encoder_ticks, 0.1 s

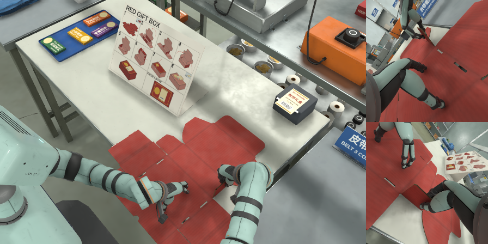R joints 53 29 -30 66 103 -89 -35, 563 -120 843, 4 0 -100, 8 100 1, 0, tips 12 35 105, 18 44 105, 4 45 106. L joints 37 7 -56 102 33 -118 104, 411 -40 813, 3 3 -100, -100 1 -3, 81, tips 13 9 102, 18 -89 104, 4 -90 105. Torso joints 255. Base. Camera 87 -444 1870, 42 46 -78, 73 -68 -1
2647,2375,1703,2800,3222,1030,1646,0,12,35,105,18,44,105,4,45,106,2467,2127,1411,3211,2422,703,3227,81,13,9,102,18,-89,104,4,-90,105,255,0,0,2048

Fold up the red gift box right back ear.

2581,2415,1713,2962,3143,1092,1664,0,17,64,88,16,27,96,4,33,99,2466,2129,1410,3203,2426,710,3225,70,13,6,103,18,-89,104,4,-86,106,255,0,0,2048
